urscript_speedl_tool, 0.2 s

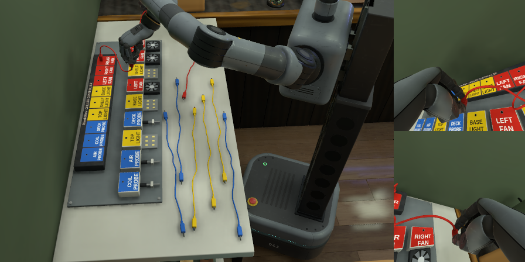R -187 861 1426, -14 98 15, -83 -20 52, 0, tips 16 38 123, 25 60 125, 6 46 121, -14 43 56. L -221 855 1111, -9 99 -9, 88 12 46, 0, tips 15 -39 123, 25 -60 126, 6 -44 122, -14 -43 56. Base. Camera 1040, 0 74 67, 100 0 0

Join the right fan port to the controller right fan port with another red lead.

speedl(in_tool([-0.001, 0.092, -0.034, 0.20, 0.57, 0.40]), a=5) # right
rq_move(255) # right
set_thumb([0.003, 0.026, -0.012]) # right
set_index([-0.005, -0.019, -0.006]) # right
set_middle([0.000, -0.014, -0.009]) # right
set_ring([0.000, 0.000, 0.000]) # right
speedl(in_tool([0.213, -0.056, -0.050, -0.16, 0.62, -0.22]), a=5) # left
rq_move(255) # left
set_thumb([0.000, 0.000, 0.000]) # left
set_index([0.000, 0.006, -0.005]) # left
set_middle([0.000, 0.000, 0.000]) # left
set_ring([0.000, 0.000, 0.000]) # left
set_base([0.000, 0.000, 0.00])
